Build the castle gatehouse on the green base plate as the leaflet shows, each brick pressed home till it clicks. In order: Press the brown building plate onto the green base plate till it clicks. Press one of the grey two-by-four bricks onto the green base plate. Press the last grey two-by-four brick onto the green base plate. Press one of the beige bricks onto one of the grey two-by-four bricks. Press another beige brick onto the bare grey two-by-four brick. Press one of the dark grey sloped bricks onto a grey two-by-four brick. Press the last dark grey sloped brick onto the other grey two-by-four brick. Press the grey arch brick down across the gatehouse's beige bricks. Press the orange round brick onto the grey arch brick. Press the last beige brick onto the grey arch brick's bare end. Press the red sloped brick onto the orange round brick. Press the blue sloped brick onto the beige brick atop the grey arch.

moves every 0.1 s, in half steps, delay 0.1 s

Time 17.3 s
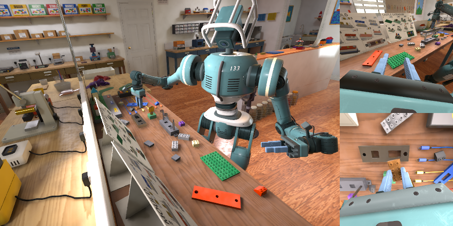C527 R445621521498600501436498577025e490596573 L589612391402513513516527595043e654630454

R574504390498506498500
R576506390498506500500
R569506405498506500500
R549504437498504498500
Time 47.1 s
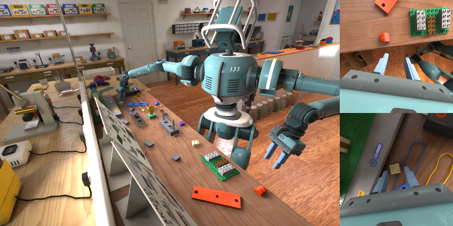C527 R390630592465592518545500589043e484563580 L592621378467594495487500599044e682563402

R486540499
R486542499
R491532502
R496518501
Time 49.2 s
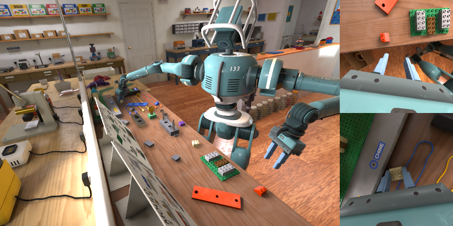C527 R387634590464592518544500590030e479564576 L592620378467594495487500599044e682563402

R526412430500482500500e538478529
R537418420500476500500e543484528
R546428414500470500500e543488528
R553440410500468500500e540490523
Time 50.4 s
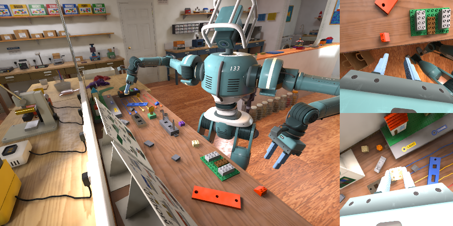C527 R422597533459591493476497597030e499558588 L592621378467594495487500599044e682563402

R572482399501460496500e477502491
R572484399501460496500e468504487
R574486398501458496500
R574488398501458496500
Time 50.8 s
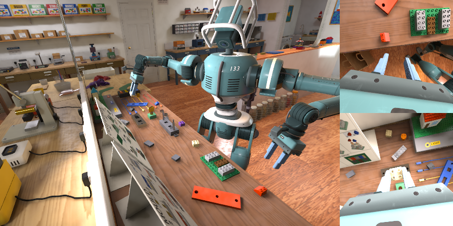C527 R438592512464592483449496586030e494558586 L592621378467594495487500599044e682563402

R572490399499458496500
R572492399499458496500
R572494399499458496500e423504442
R572496399499458496500e419508430
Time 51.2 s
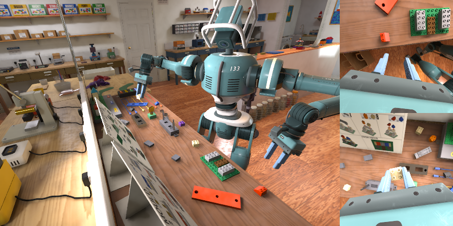C527 R454590490473593473424497565030e482557579 L592621378467594495487500599044e682563402

R574498402499458496500
R575500404499458496500
R579504405499458496500
R582510408497458495500
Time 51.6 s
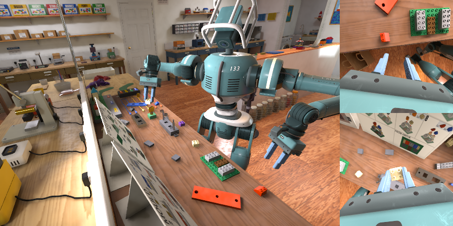C527 R470590469486593467408500538030e464558561 L592621378467594495487500599044e682563402

R585514413495458495500
R587518417497460497500
R588524421496462499500
R591528422496464499500e475510384
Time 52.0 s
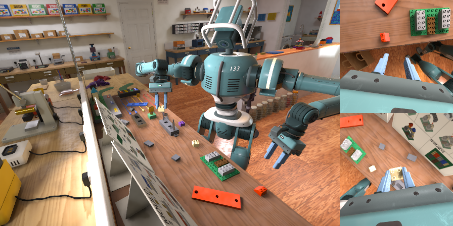C527 R489593450499593463400502508030e453559537 L592621378467594495487501599044e682563402

R593532425496466501500e489508377
R593536427496468501500
R590542428496468501500
R588546428498470500500
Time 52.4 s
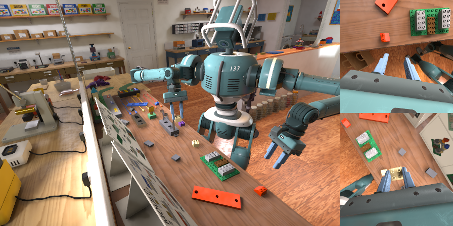C527 R509601434508592461402501482030e450562510 L592621378467594495487501599044e682562402

R586550429498474500500
R583556431498478502500
R578562436500480502500e546534408
R575568441500482500500e549536421
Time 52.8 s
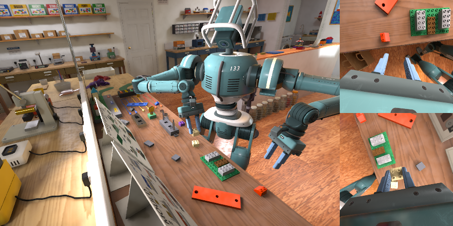C527 R528612419515592463407500463030e457569485 L592621378467594495487500599044e682563402

R562568453500488500500e544536440
R548560468500494500500e536530457
R529544482e521524478
R510526490
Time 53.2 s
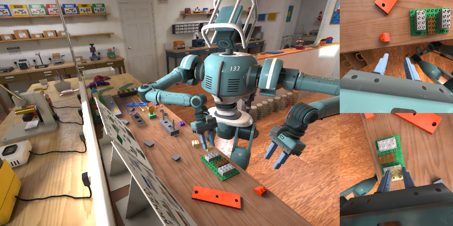C527 R541626410518592465410500456030e467576470 L592621378467594495487500599044e682563402

R505516497
R500508498
hold
hold
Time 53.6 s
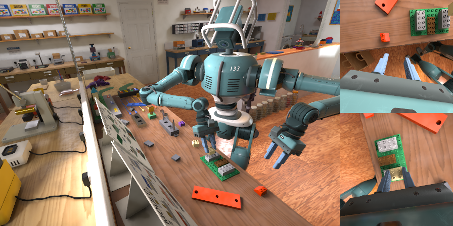C527 R543629409518592464410500456030e469579469 L592621378467594495487500599044e682563402

R498506502
R498512502500500502500
R498516500
R500516500
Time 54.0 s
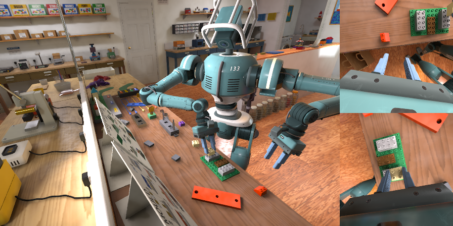C527 R542631409517592464410499456030e469580469 L592621378467594495487500599044e682563402

R500512500
R500508500
R500508500
R500510500
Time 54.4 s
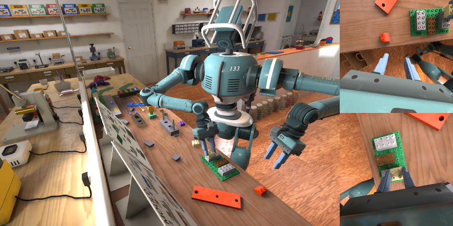C527 R542633409517592464410499456030e469581469 L592621378467594495487500599044e682563402

R500514500
R500522498
R500530498
R500534498
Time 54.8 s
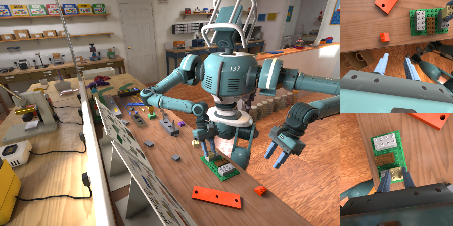C527 R542634409517592464410499456030e469582469 L592620378467594495487501599044e682563402

R500536498
R500534498
R500520500
R498508500
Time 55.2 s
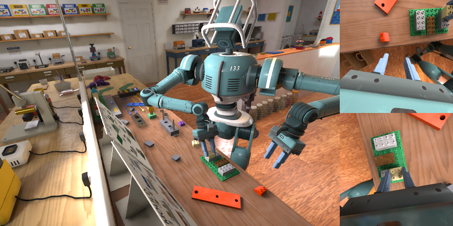C527 R542634409517591463410499456030e469582470 L592621378467594495487501599044e682563402

R500504502
hold
hold
R500504500
R500504500502500500510
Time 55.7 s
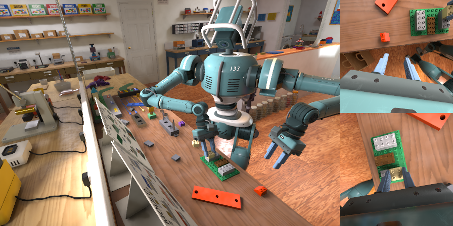C527 R542634409517592464410499456030e469582470 L592621378467594495487500599044e682563402

R500504500502500500506
hold
hold
R500496502 L498500502
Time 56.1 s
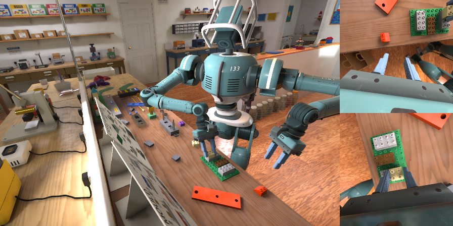C527 R542635409517592464410499456036e469582469 L592621378467594495487500599044e682563402

R500478500 L484502507
R496456499498500500500 L464504512500502500500
R481430504496500499500 L435504524
R461410510498500500503 L412506537500500498500
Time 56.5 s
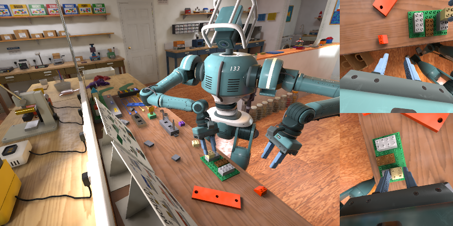C527 R542630409517592464410499456036e469580469 L589621379467594496488500599044e680567400

R448400521498500500500 L401506549
R441402534496500499500e457442554 L397504557
R436410549497502497500e452448575 L399502563
R429416560495502497500 L400502570
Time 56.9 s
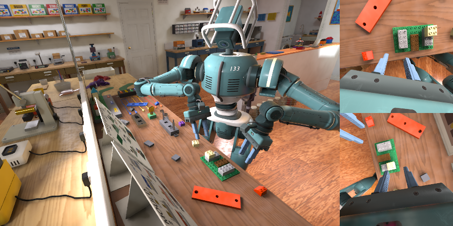C527 R532609413517591461410498456039e460569478 L568622389468595496488500599044e659587389

R427428570495502497500 L403502574500502500500
R425438577495504497500 L406502579
R424448583494504499500 L413504583
R420456589494504499500 L418506588
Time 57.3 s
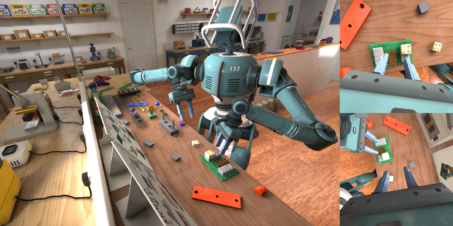C527 R516593428519588457409499458039e451562501 L547622405468595496488501599044e631598384

R420466591495504497500 L427510594500500498500
R420476592495504495500 L439514599e396506524
R419484596495504497500 L458522595e420496519
R422492599495504497500 L479526583e446506523
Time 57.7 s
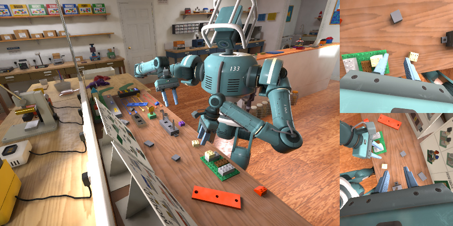C527 R498585447520586452408500461039e453559537 L531624425469595496488501599044e606602388

R430506601497504497500e598484658 L496524561
R438520603496504499500e613490636 L506518536
R443532606494504501500 L507512516
R451544606494506501500
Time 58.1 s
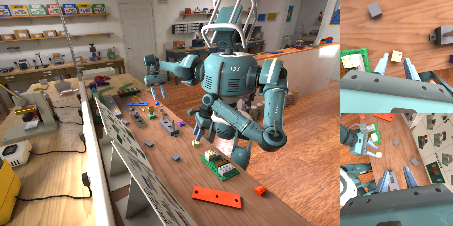C527 R483586469521583448407501464039e474556572 L528629439468595496488500599044e597604393

R458558603496506499500
R461568598496504499500
R469580591496502501500e587514532
R478588581498500502500e568516524
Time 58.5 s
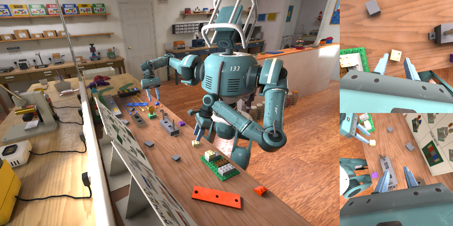C527 R474598492520580443405500468039e500556588 L529630440468595496488500599044e598604393

R487588567498500500500e544512512
R494582552e527510506 L500500500
R500564535e516508504
R501542521
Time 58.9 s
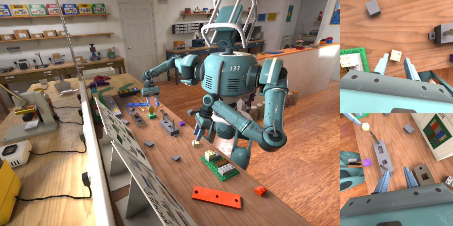C527 R470616506520578441405500468039e512559592 L529630440468595496488500599044e598604393

R502520509
hold
R500500500
hold
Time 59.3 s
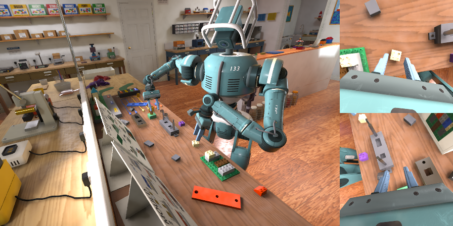C527 R471622509520578441405500468039e513560592 L529630440468595496488500599044e598604393

L498502500
L496514499
L494528499
L494536499
L492536498
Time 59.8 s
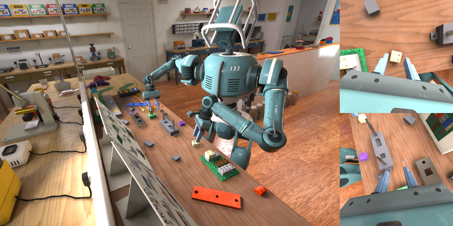C527 R471622509520578441405500468039e513560592 L528634439468595496488500599044e599606394

L494528501
L498516500
L500508500
hold
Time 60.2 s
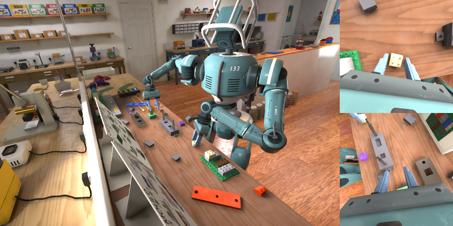C527 R471622509520578441405500468039e513560592 L527639439468595496488500599044e600607394

hold
hold
L500500500500502502460
L500500500500502500460
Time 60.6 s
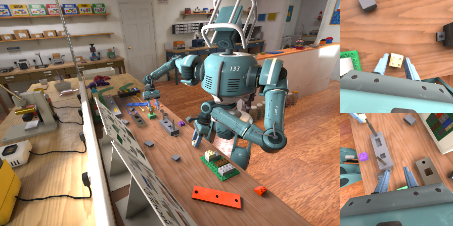C527 R471622509520578441405500468039e513560592 L527639439468595496488500599043e600607394

L500500500500500500462
hold
hold
hold
R494500507 L500492498
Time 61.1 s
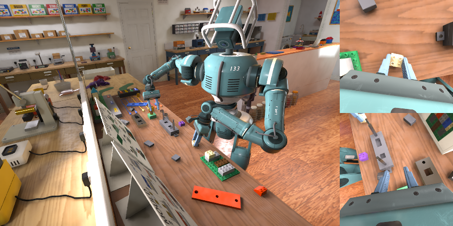C527 R471622509520578441405500468039e513560592 L527639439468595496489500599031e600607394

R485502521 L500474498
R472502541 L506452483500498500500
R461502565 L517432461500494500500
R467502574e521508505 L529432435500488500500
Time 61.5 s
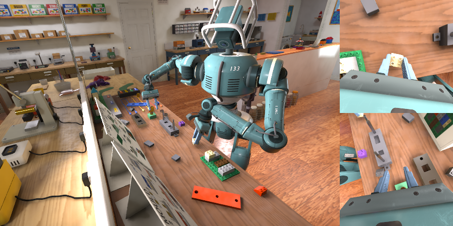C527 R467622514520578441405500468039e513560592 L527633438467594496488500599031e599605393

R488502571 L538446412500482500500
R524502548 L544464397500480500500
R562504516502502500500e549434503 L548480390500478500500
R583506486e525372489 L546496396500480500500
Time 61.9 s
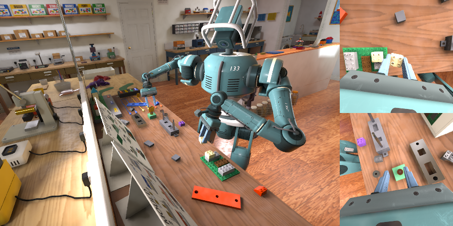C527 R465623528520578441405500468039e520560593 L535621420468594492476500597031e611598385

R589508469502500500500e499354475 L545508400500480500500
R581514459e477384468 L540516406500482500500
R561524456e455428471 L536526416500484500500
R536530461e443466479 L530534433500488500500
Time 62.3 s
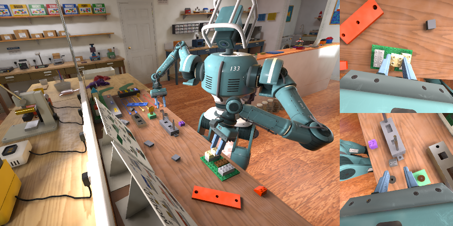C527 R486625521519579441405500469039e518531587 L546623395469594488461499592031e634594383

R505528477 L518530459498494500500
R488522491 L508522481
R488510497 L504514493
L501508496
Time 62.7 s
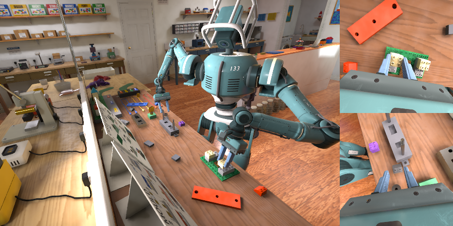C527 R487630517519579441405500469039e511531586 L549628388470594486457500590031e639594384

R500500500
hold
hold
hold
R500502498 L502504500500498500500
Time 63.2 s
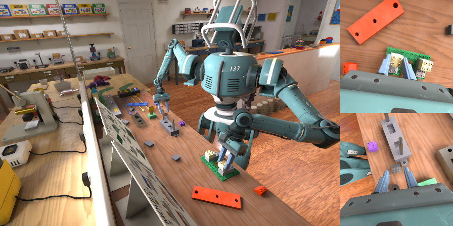C527 R487631517519579441405500469039e510531586 L549629387470594486457500591031e639594384

R503508497 L502508500
R503512495 L502510500
R504516491 L500508500
R507520489 L500508500
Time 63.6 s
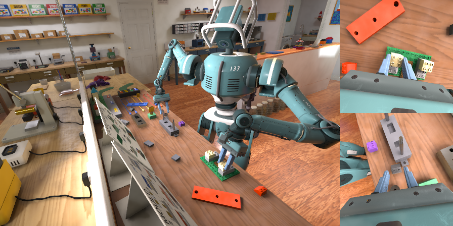C527 R487632516519579441405500469039e509532586 L550631387470594486457500590031e639595384

R506520491 L500510500498500500500
R504520491 L500516500
R504518493 L498522500
R501516494 L498530498
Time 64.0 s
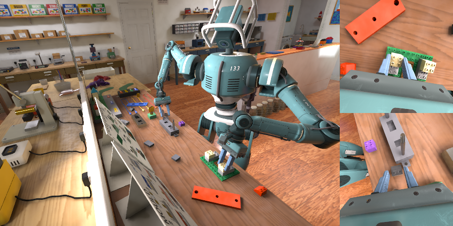C527 R488637514519579441405500469039e504535586 L550632387470594485457501590031e640595385

R499514496 L498534498502500498500
R499510496 L498536498
R499506496 L498534500
L500520500
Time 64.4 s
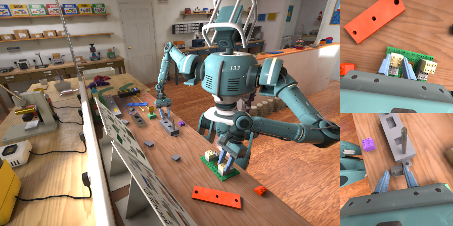C527 R489640513519578441405500469039e501537585 L550633387470594485457500590031e640595385

L500506500
L500502500
hold
hold
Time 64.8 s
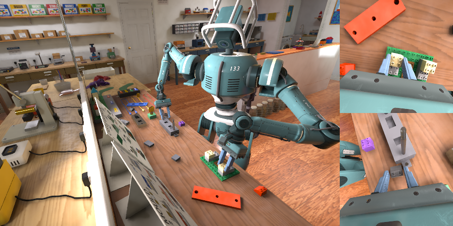C527 R489640513519579441405500469039e501537585 L550633387470594485457500590031e640596385

hold
R500500498502500500461 L502502500500500500510
L502502500500500500506
L500502500
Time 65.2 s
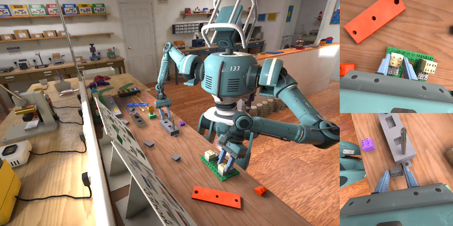C527 R489640513519579442405500469039e501536585 L550633387470594485457500590038e640595385

hold
hold
hold
hold
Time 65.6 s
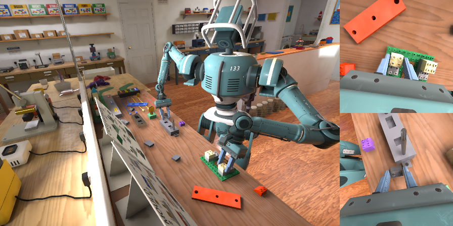C527 R489640513519579442405500469032e501536585 L550633387470594485457500590037e640596385

hold
R498498500 L500496500
R496488499 L500484500
R498474498498496498500 L501468496500498500500
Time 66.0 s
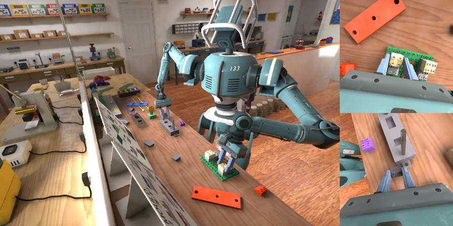C527 R488639513519579442405500469030e501536585 L550632387470594485457500590037e640595385

R504464501499490496500 L513454480500492500500
R514458503499482494500 L527446461500486500507
R536450496496468491500 L542448442500478500500
R555442482493452486500 L551450428500472500500
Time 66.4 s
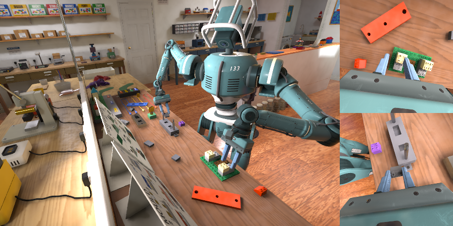C527 R490631513528578444409503459030e504532585 L554622381471594483450500587043e641591383

R560444454491440484500 L557454421500468500500
R556452425489436483500 L558458417500466500500
R547464402489438487500 L556466416500466500500
R541474392490444491500 L555472420498468500500
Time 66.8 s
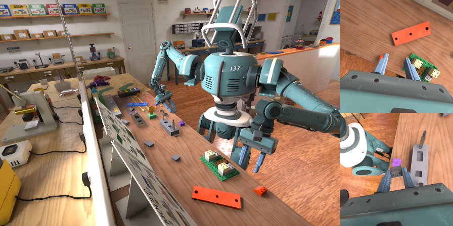C527 R503619501558570459436508423030e495534581 L566612364476594477430500572044e651584383

R544482387491448496500 L551480430498474500500
R547486385491454502500 L542490442500480500500
R547492384491458504500 L530500458500486500500
R547498384492460506500 L521506472498492500500
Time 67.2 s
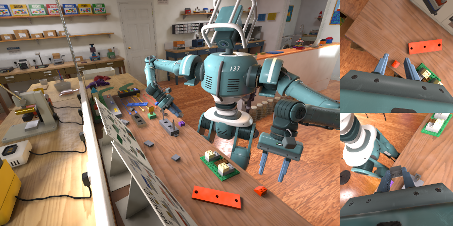C527 R512616477571568480471503404030e466554563 L577609350480594473418500558044e657580385

R549502384494460507500e437600324 L509504486
R550504386494462507500e462570317
R554506389496462507500
R557510392496464509500 L500500502
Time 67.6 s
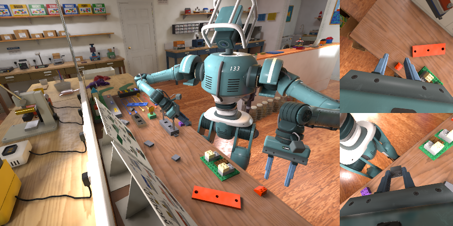C527 R522616452570571500501499400030e452575526 L579609347481594472417500556044e658579385

R557516392496464509500
R558522396498466508500
R562526399498468508500
R564530406498468508500
